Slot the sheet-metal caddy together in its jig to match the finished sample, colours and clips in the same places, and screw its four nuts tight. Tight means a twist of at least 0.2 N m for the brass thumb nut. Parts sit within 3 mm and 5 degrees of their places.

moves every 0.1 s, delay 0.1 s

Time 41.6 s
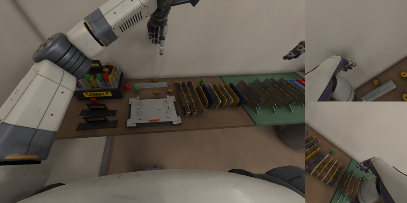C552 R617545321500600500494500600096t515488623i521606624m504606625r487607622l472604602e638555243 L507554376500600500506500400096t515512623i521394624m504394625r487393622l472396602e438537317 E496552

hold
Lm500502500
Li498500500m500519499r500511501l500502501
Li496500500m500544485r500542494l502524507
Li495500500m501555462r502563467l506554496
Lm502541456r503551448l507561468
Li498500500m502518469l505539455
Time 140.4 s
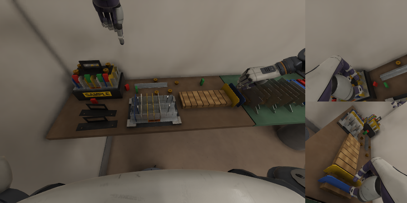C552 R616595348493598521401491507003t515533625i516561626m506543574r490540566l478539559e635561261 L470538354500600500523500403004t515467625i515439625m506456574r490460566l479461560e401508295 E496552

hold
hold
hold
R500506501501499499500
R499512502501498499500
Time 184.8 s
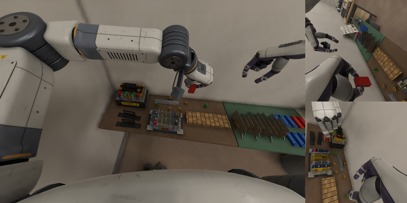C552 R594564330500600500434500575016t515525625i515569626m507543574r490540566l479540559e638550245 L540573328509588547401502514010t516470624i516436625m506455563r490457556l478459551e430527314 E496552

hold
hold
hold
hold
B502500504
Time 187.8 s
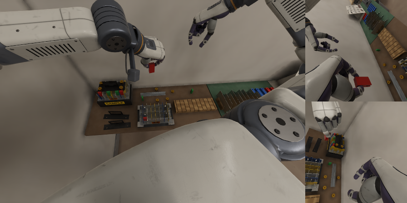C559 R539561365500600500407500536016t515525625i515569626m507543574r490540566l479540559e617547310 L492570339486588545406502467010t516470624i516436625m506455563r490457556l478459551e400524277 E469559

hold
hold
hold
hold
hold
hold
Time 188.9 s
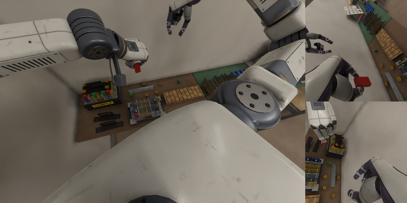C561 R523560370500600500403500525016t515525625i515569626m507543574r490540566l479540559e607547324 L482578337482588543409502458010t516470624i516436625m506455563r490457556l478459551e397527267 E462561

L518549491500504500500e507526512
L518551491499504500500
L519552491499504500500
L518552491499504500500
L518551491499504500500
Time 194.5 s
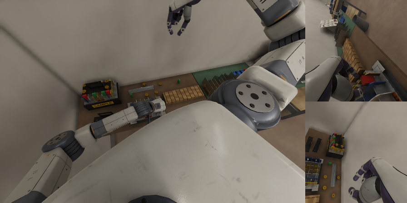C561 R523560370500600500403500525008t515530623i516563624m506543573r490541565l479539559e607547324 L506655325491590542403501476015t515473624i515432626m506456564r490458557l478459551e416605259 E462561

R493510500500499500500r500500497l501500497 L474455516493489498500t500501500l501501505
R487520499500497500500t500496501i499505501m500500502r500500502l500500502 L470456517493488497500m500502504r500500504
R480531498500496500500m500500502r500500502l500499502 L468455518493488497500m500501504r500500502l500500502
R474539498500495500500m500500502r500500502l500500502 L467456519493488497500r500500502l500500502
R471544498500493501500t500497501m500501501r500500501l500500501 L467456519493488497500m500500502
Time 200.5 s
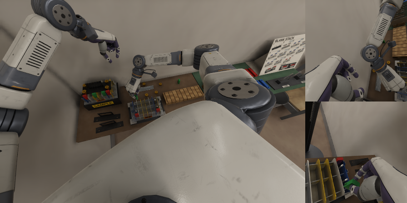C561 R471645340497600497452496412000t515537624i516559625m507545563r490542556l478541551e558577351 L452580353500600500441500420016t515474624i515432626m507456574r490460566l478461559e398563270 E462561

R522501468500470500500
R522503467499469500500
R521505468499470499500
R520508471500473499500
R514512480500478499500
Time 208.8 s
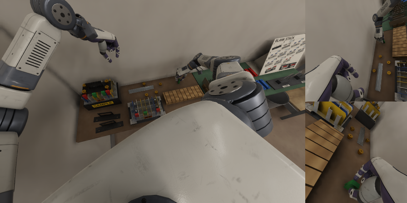C561 R556673400496600499401496490008t515530624i515563626m507544574r490540566l478539559e580583339 L452579353500600500441500420016t515474624i515432626m507456574r490460566l478461559e398563270 E462561

Rt500504500i501495500
Rt500504500i500495500
Rt500502500i500495500
Rt500503499i500496499
Rt501508498i502492497m500500497r500501498l501500498
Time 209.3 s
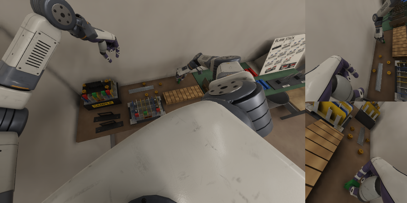C561 R557673400496600499401496490002t515534625i516558626m506544574r490540566l478539559e580583339 L452579353500600500441500420016t515474624i515432626m507456574r490460566l478461559e398563270 E462561

Rt501512496i502489495r500500497
Ri502490496m500500497r500500497l501501497
Rt501513496i501489496m500500497r500500497
R500499500m500500497r500500497l501500498
R500490500m500500497r500500497l500500498
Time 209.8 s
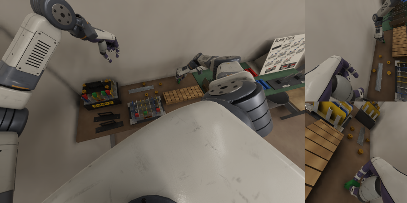C561 R557673400496600499401496490000t515535624i516557625m507544571r490540563l479540556e580583339 L452579353500600500441500420016t515474624i515432626m507456574r490460566l478461559e398563270 E462561

R500479500
R500464500i502488496m500500497r500500497l500500498
R499452499
R496446493500496500500m500500497r500501497l500501498
R490450485500491500500
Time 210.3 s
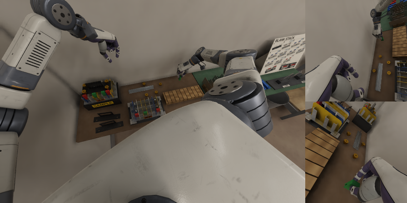C561 R556659400496600500401496490001t515535624i516557625m507544566r490540559l479540553e590572337 L452579353500600500441500420016t515474624i515432626m507456574r490460566l478461559e398563270 E462561

R479468471500482500500m500500497l500501499
R469487459499474501500m500501498r499501499l500501499
R464498452499469501500
R464500451499468500500
R464501450499469500500t502512496r500502499
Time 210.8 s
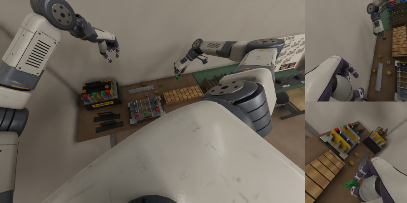C561 R545645384497600499410496456001t515535624i516557625m507545563r490542556l478541551e597562333 L452579353500600500441500420016t515474624i515432626m507456574r490460566l478461559e398563270 E462561

R463500450499469500500e492505506
R464500450500469500500e489507508
R464500450500469500500e487509509
R464501450499469500500
R463500451499469500500
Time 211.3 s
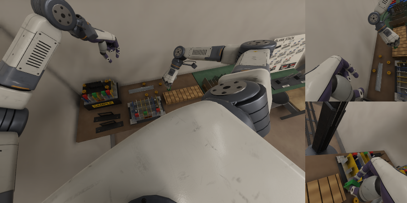C561 R526646358499600497448497415001t515535624i516557625m507545563r490543556l478542551e593565336 L452580353500600500441500420016t515474624i515432626m507456574r490460566l478461559e398563270 E462561

R464500451499469500500
R464500451499469500500
R465501452499470500500
R467504454500472500500e458524513
R477512468500479500500
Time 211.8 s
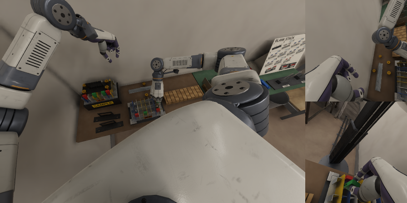C561 R507646332500600496502496400001t515535624i516557625m507545563r490543556l478542551e578577343 L452579353500600500441500420016t515474624i515432626m507456574r490460566l478461559e398563270 E462561

R487518482500486500500
R495515493499493500500
hold
hold
hold
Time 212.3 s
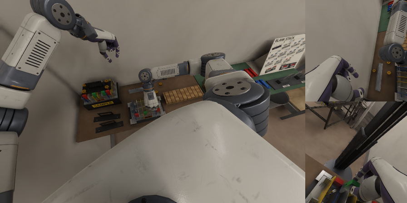C561 R500651322501600496525496403001t515535624i516557625m507545563r490543556l478542551e567584345 L452579353500600500441500420016t515474624i515432626m507456574r490460566l478461559e398563270 E462561

hold
R501501499499501500500
R502502499499502500500
R502502500
hold
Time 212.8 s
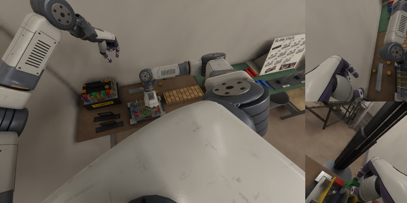C561 R501652322501600495524495403001t515535624i516557625m507545563r490543556l478542551e568584345 L453579353500600500441500420016t515474624i515432626m507456574r490460566l478461559e398563270 E462561

R500502500
R500504500
R500506500
R500506500
R500506500
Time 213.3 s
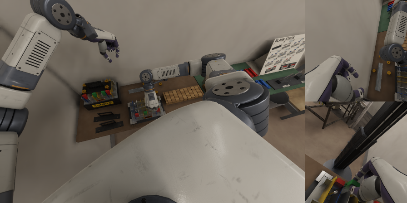C561 R501653322501600495523495403001t515535624i516557625m507545563r490543556l478542551e568584345 L452579353500600500441500420016t515474624i515432626m507456574r490460566l478461559e398563270 E462561

R500505500
R500505500
R500506500
R500506500
R500506500
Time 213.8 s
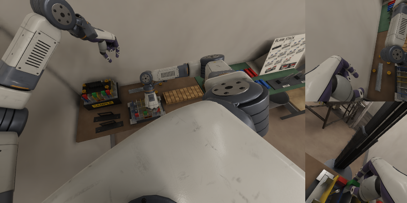C561 R501656322501600495523495403001t515535624i516557625m507545563r490543556l478542551e567586344 L452579353500600500441500420016t515474624i515432626m507456574r490460566l478461559e398563270 E462561

R500505500
R500505500
R500506500
R500506500
R500505500
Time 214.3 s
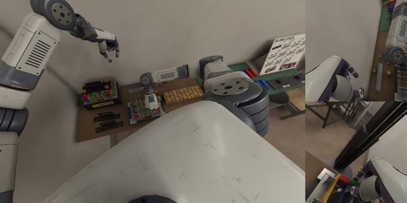C561 R501659322501600495523495403001t515535624i516557625m507545563r490543556l478542551e566587344 L452579353500600500441500420016t515474624i515432626m507456574r490460566l478461559e398563270 E462561

R500505500
hold
hold
hold
Rt501506498i501494498
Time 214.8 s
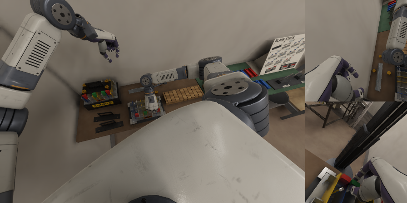C561 R501661322501600495523495403001t515535624i516557625m507545563r490543556l478542551e566588343 L452579353500600500441500420016t515474624i515432626m507456574r490460566l478461559e398563270 E462561

Rt500501500i500499500
Rt500498500i500502500
Rt500497500i499504500
Rt500497500
hold
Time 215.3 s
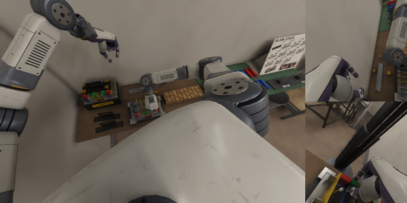C561 R501661322501600495523495403005t515532624i516560626m507545563r490543556l478542551e566588343 L452579353500600500441500420016t515474624i515432626m507456574r490460566l478461559e398563270 E462561

Rt501500500i500502500m500500503r500499502l500499503
Rm500499507r500498506
R500495500m500499504r500498504l501498506 L498500500500498500500
R500487500m499499506r500497504 L495500499500494500500
R500476500m499500505r500498504l500500503 L491500497500489500500
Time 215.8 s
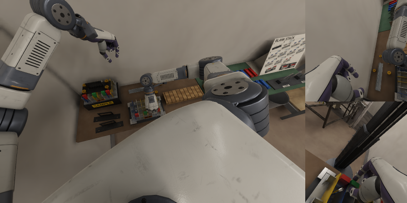C561 R501660322501600495523495403006t515532624i516562626m507544568r490541561l478540556e566587343 L452579353500600500442500418016t515474624i515432626m507456574r490460566l478461559e398563270 E462561

R500466500m500500505l500500502 L487500496500483500500
R500461500l500500502 L483500495500478500500
R500461499r500500502e505483505 L481500495500475500500
R500466500r500501501e503485505 L479500495500473500500
R500475500r500501501 L479500495500472500500
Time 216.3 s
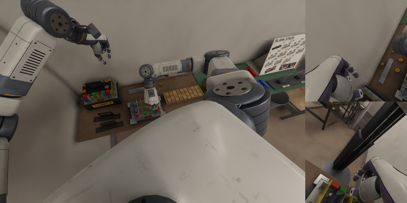C561 R501642322501600495523495403006t515532624i516562626m507544574r490539565l478539559e569581346 L444579351500600500475500403016t515474624i515432626m507456574r490460566l478461559e393563266 E462561

R500485500r500501501 L479500495500472500500
L480499495500473500500
R500499500 L479500495500473500500
L479500495499473500500
L480501496499473500500
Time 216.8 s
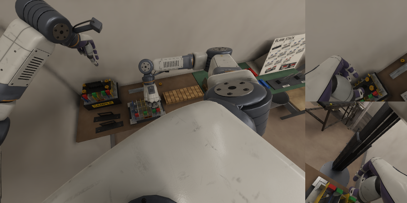C561 R501636322501600495523495403006t515532624i516562626m507544574r490540566l478539559e570578346 L433579349501600501525500403016t515474624i515432626m507456574r490460566l478461559e390562264 E462561

L481500496500474501500e500490502
L483500496500478501500e497483500
L486499496500483500500e496480499
L491500497500488500500e498484500
L496500499
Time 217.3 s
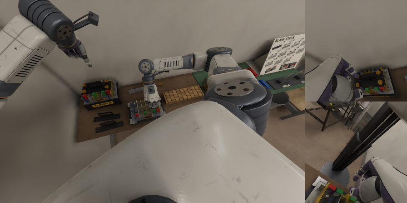C561 R501636322501600495523495403006t515532624i516562626m507544574r490540566l478539559e570578346 L424579346500600501560500420016t515474624i515432626m507456574r490460566l478461559e389556263 E462561

L499500500
hold
hold
R499500500
R493502501500500501500
R483504502500500503500
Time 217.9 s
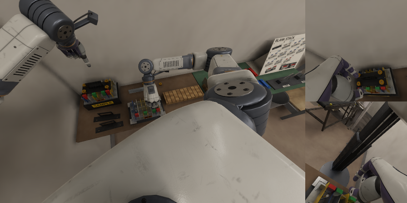C561 R500636322501600495523495403006t515532624i516562626m507544574r490540566l478539559e570578346 L423579346500600500562500422016t515474624i515432626m507456574r490460566l478461559e389554263 E462561

R471507503500500506500
R459509503500500508500e474519500
R449511501500500510500e467525497
R441511498500500512500e462528495
R435511495500501513500e458529492
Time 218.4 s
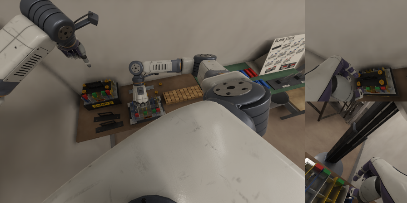C561 R480641323488599495524498403006t515532624i516562626m507544574r490540566l478539559e558586347 L423579346500600500562500422016t515474624i515432626m507456574r490460566l478461559e389554263 E462561

R432510491499502514500e455530488
R430508486497502514500e453529483
R432506483496503513500e454527479
R436505480496503512500e456525476
R442504479496503511500e460522475
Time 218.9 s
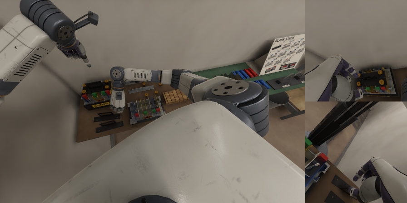C561 R444645317466593491520498402006t515532624i516562626m507544574r490540566l478539559e534601340 L423579346500600500562500422016t515474624i515432626m507456574r490460566l478461559e389554263 E462561

R450503478495503510500e465518475
R460501480496503508500e472514478
R470501483497503506500e479510482
R479500488497502504500e484507486
R488500494
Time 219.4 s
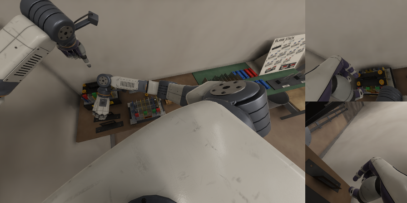C561 R421646307453587486516493402006t515532624i516562626m507544574r490540566l478539559e517610328 L423579346500600500562500422016t515474624i515432626m507456574r490460566l478461559e389554263 E462561

hold
hold
hold
R500507499501500497500t500501500i500499500
R499516499501499493500
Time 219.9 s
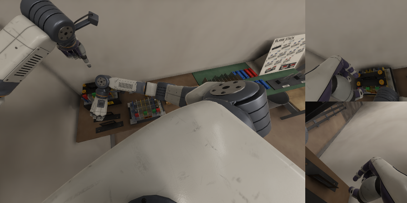C561 R419647306452586485516492402006t515532624i516562626m507544574r490540566l478539559e514610326 L423580346500600500562500422016t515474624i515432626m507456574r490460566l478461559e389554263 E462561

R498526499502499489500
R497533500503499486500
R497533500503499486500
R498525500502499489500
R500514499501500493500
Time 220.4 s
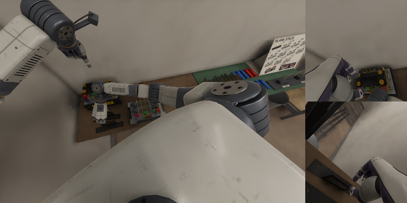C561 R419661305472595488516492402005t516533624i516562626m507544574r490540566l478539559e505608323 L423580346500600500562500422016t515474624i515432626m507456574r490460566l478461559e389554263 E462561

hold
R501501500
hold
hold
hold
R500506499500499500500
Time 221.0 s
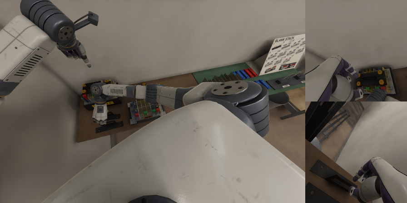C561 R419664305475596488516492402005t516533624i516562626m507544574r490540566l478539559e502607322 L423579346500600500562500422016t515474624i515432626m507456574r490460566l478461559e389554263 E462561

R502512497500498500500
R502515497
R501514499
R500508500
R500503500t499504500i500494500
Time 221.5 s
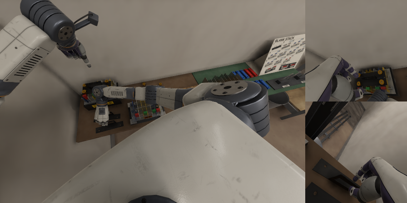C561 R420669305476596488517492402005t516533624i516562626m507544574r490540566l478539559e501608320 L423579346500600500562500422016t515474624i515432626m507456574r490460566l478461559e389554263 E462561

hold
Rt500504500i501494500
Rt500504500i501494500
Rt500504500i501494499
Rt500504500
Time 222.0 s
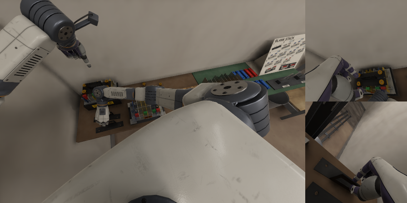C561 R420670304476596488517492402000t515537624i516555626m507544574r490540566l478539559e501609320 L423580346500600500562500422016t515474624i515432626m507456574r490460566l478461559e389554263 E462561

Ri500499499
Rt501504498i501494498
R500498500t501508496i502489496m500500497r500500497l501500498
R500490500t501511495i502485494
R499479500t501512496i502487495m500500497r500500497l501500497
